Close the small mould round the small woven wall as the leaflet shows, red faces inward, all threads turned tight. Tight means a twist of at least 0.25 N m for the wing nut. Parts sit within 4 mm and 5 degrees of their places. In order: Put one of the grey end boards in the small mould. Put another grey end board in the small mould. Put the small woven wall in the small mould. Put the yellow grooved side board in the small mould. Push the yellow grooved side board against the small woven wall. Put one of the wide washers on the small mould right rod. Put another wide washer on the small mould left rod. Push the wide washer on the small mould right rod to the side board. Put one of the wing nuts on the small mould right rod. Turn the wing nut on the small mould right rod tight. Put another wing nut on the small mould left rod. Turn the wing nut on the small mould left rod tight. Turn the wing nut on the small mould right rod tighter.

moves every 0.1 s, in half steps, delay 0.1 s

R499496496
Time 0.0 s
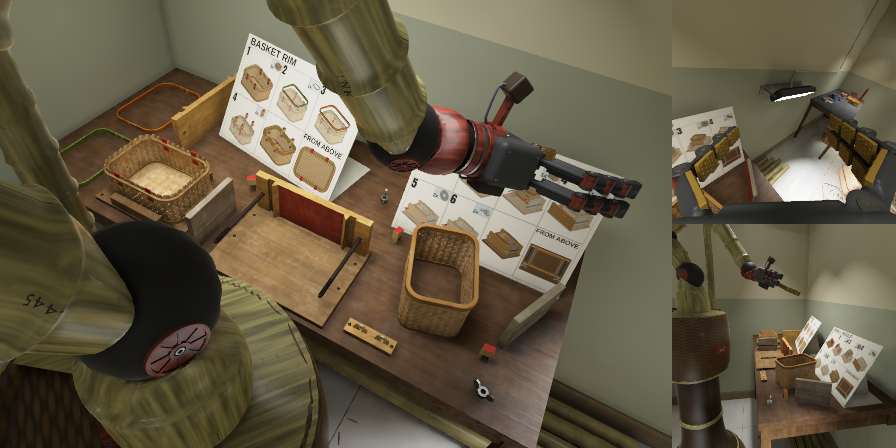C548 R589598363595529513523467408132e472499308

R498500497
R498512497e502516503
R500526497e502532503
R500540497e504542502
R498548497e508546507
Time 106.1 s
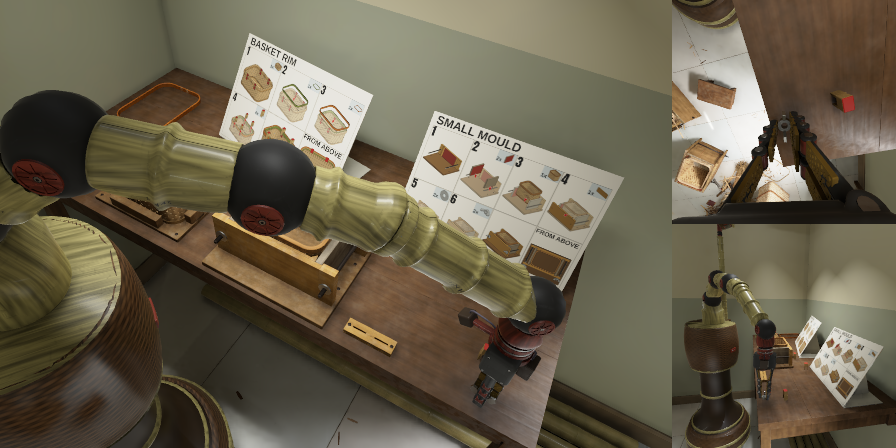C548 R581708332505600491558504581018e484593345

R458498457476418491500
R457498462476418491500
R456500468477418490500
R456502475479418488500
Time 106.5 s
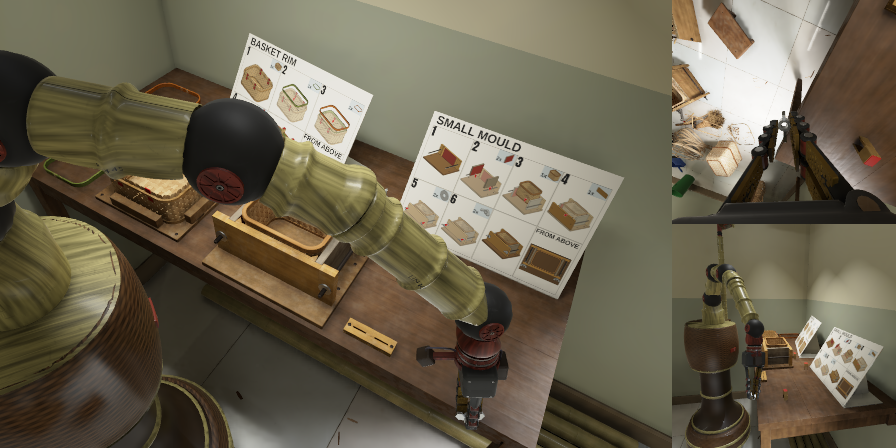C548 R573708323521596481502519598018e475580344

R457506482479418486500
R458508491482422483500
R462508499488434484500
R470504503492448486500
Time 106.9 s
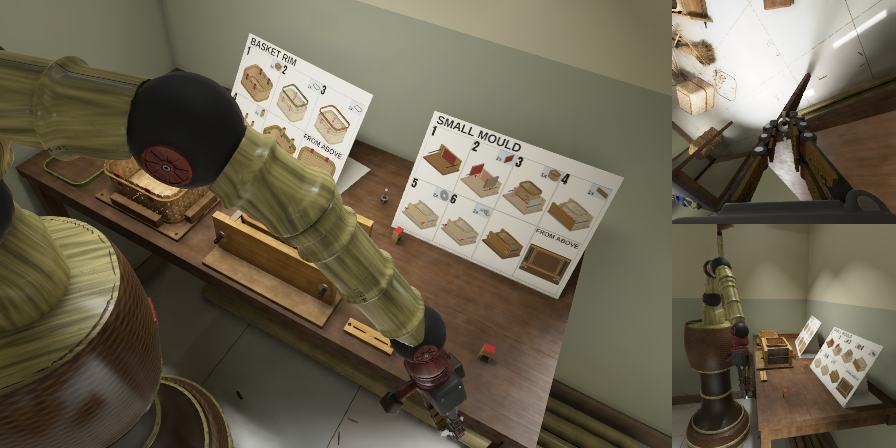C548 R564711320541590487450534580018e466571340

R472504503492454486500
R466506511492448483500
R450508527492432476500
R440504533492428469500
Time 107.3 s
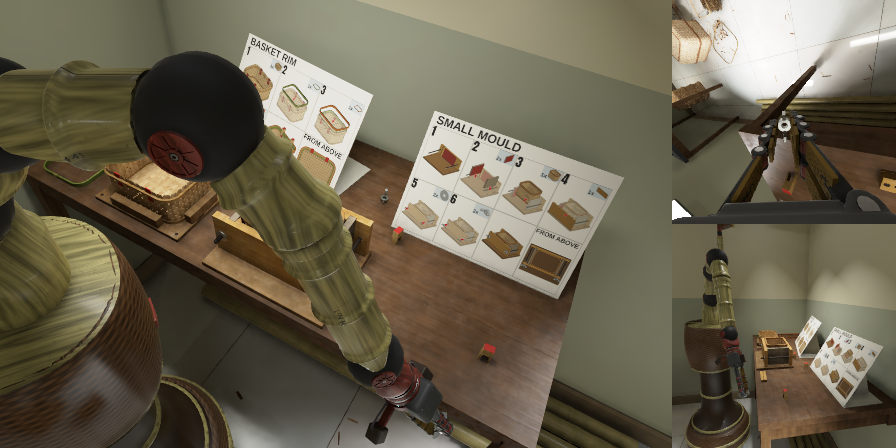C548 R558713321554584500429546554018e472562334

R435498534489428466500
R434498539487430462500
R434496542486434458500
R432492546488438454500
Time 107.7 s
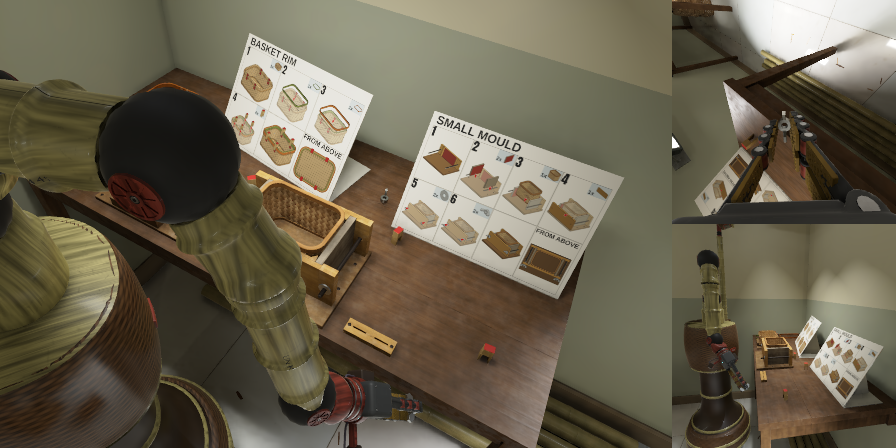C548 R545713329568569524427568510018e468564324

R427488550488440451500
R421486552486442448500
R420482553486444445500
R418480557487446442500
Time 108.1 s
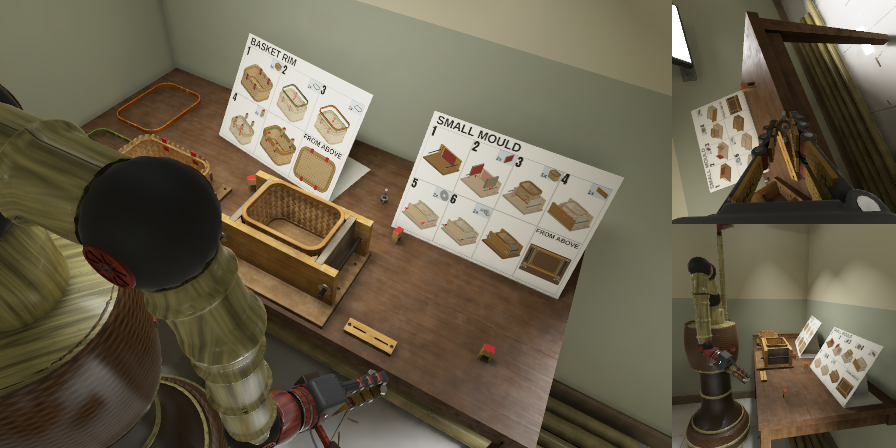C548 R529711340573547550459588477018e465574313

R417478560488450441500
R416478561489454438500
R414476559489456436500
R416476558492458436500
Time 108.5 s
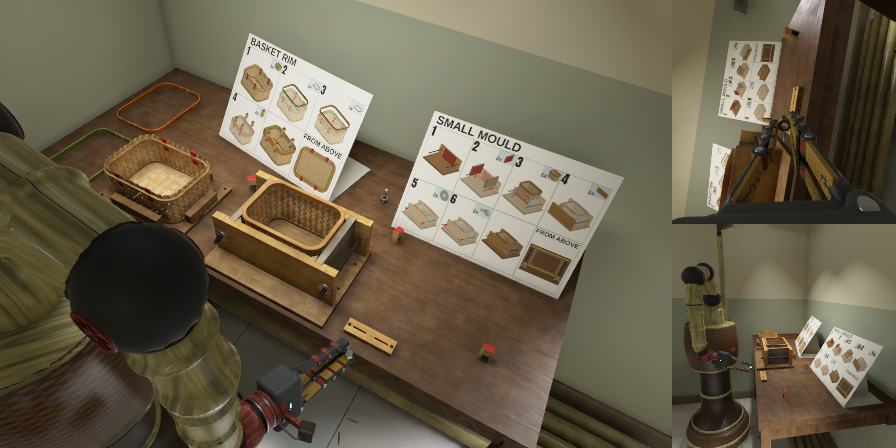C548 R512706352566521572510592463018e462586306

R420476557494462439500
R444486555495470454500
R477496552496482471500
R497502540498492487500
